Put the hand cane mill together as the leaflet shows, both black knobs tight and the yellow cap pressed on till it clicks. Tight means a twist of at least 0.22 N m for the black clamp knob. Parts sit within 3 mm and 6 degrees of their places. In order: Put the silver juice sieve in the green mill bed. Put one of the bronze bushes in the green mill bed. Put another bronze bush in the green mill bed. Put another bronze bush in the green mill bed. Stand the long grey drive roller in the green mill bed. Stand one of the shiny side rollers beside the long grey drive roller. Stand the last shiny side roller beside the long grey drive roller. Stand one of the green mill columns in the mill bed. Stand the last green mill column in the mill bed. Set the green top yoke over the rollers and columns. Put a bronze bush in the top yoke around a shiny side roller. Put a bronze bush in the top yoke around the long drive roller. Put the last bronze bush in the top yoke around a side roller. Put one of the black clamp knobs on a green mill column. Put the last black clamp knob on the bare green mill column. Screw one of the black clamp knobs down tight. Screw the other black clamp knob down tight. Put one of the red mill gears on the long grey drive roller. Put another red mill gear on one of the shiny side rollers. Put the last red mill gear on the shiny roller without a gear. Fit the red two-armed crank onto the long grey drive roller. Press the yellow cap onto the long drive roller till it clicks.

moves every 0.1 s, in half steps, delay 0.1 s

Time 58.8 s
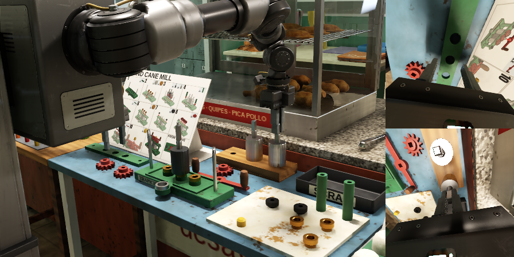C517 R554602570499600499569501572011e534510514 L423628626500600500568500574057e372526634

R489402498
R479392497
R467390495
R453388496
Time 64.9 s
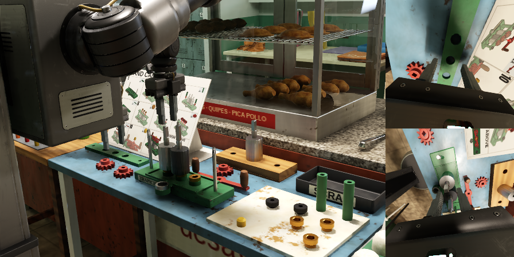C517 R476589563500600500570500571035e516491525 L423628626500600500568500574057e372526634

R612492536500506500500e531496474
R615498539e524502481
R615504542500504500500e519508487
R613508541500504500500
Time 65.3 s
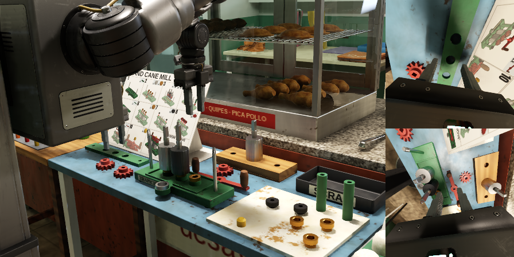C517 R497586570500600500572500569035e522489520 L423628626500600500568500574057e372526634

R615512539501504498500
R613516538501504498500
R606518537501504498500
R597520535501504498500
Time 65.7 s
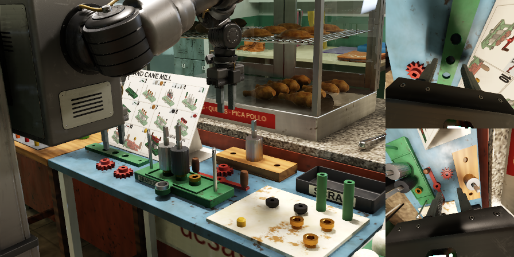C517 R520588578499600500574501567035e524494520 L423628626500600500568500574057e372526634

R576518529e486548525
R557516520e486552525
R530510511
hold
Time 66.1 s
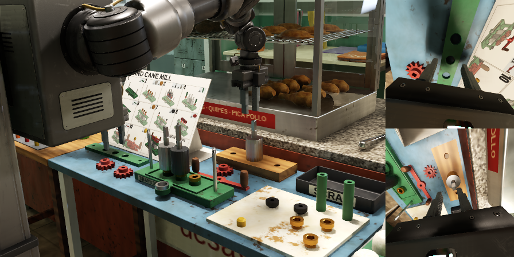C517 R537591584499600500575501566035e522503525 L423628626500600500568500574057e372526634

hold
hold
hold
R502514501500492500500
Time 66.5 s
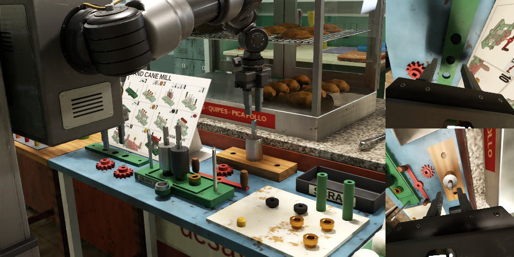C517 R538592584500600500575500566035e521505526 L423628626500600500568500574057e372526634

R502530501500486500500
R500542503500488500500
R499544502e496542507
R500540500e499536504
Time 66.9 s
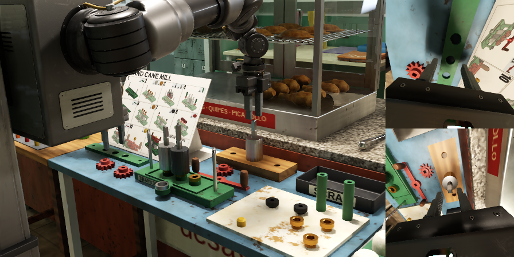C517 R538597585500600500571500571035e521508527 L423628626500600500568500574057e372526634

R500532497500500500485e502528501
R498522499e499516502
R500514500
R500508500
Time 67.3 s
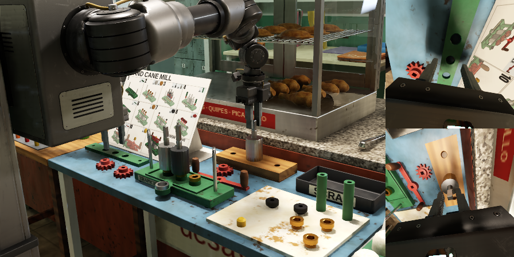C517 R538604584500600500570500571021e521514527 L423628626500600500568500574057e372526634

hold
hold
R500500500500500500480
hold
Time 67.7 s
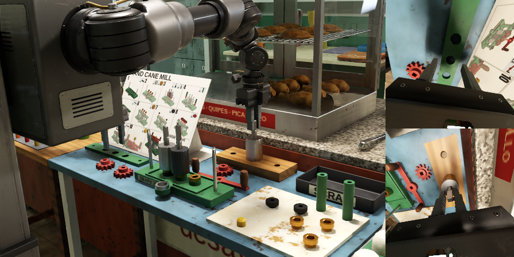C517 R538605584500600500570500571020e521515527 L423628626500600500568500574057e372526634

hold
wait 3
R498488499
R498476499
R500458500
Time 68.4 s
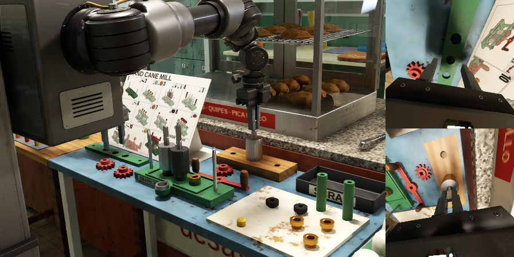C517 R538605585500600500570500571011e521514527 L423628626500600500568500574057e372526634

R497442497
R479432482
R458440460
R439454442
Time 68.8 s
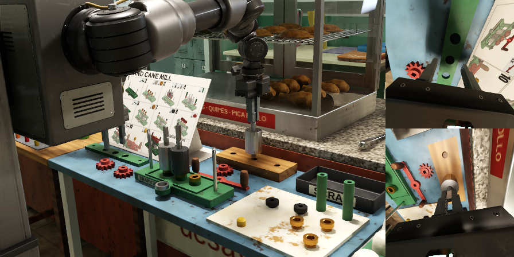C517 R537597583500600500570500571011e523508525 L423628626500600500568500574057e372526634

R426466427
R420472422e546468442
R418476420e534478455
R417482422e524480463
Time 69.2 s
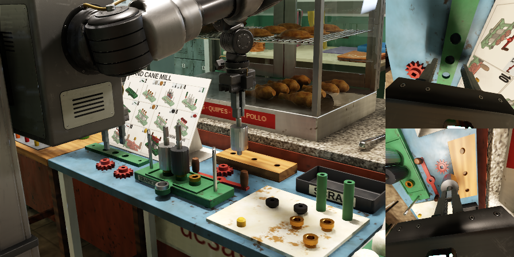C517 R524591570501600500570499571011e533500513 L423628626500600500568500574057e372526634

R417484425e514474472
R417490422e503468481
R420494425e502478489
R429500430e497488497
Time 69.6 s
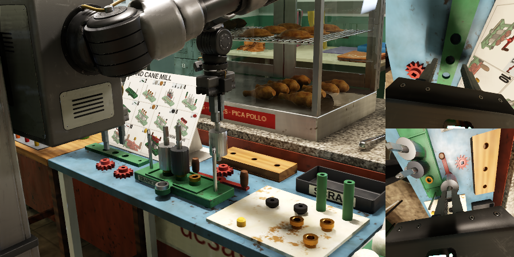C517 R508589555500600501570499571011e537496507 L423628626500600500568500574057e372526634

R439502442499498502500e493498505
R453502456e495500506
R467502471e493502508
R483498486e496502505
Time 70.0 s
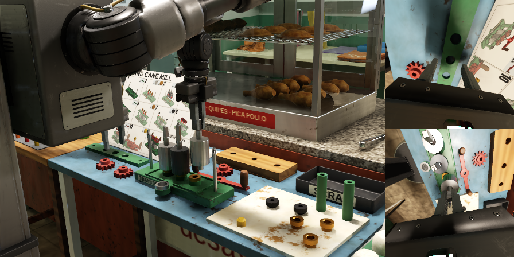C517 R495590543500600500569500572011e537495507 L423628626500600500568500574057e372526634

R492496493e495500503
Re497496500
hold
hold
R495500503
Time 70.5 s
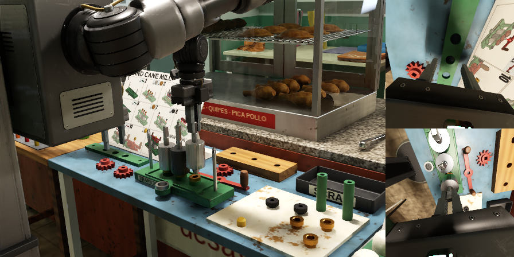C517 R493591541500600500570500572011e537496507 L423628626500600500568500574057e372526634

R491508508
R491510508
R495508503
R498508499
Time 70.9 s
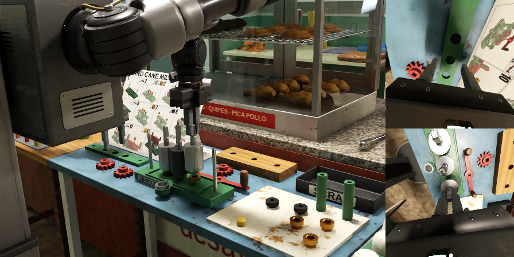C517 R492594543500600500569500572011e536498509 L423628626500600500568500574057e372526634

R500510497
R498512499
R498512499
R498510499e496506505
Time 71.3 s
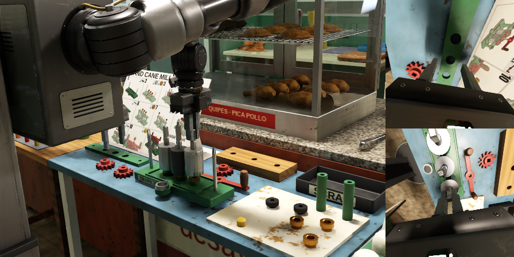C517 R492597543500600500570500572011e536501510 L423628626500600500568500574057e372526634

R498506499e497502503
Re499502502
hold
hold
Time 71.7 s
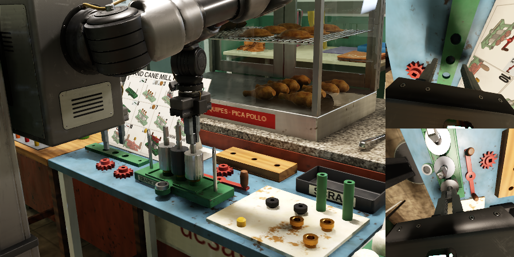C517 R492599543500600500570500572011e536502511 L423628626500600500568500574057e372526634

hold
R500492500
hold
hold
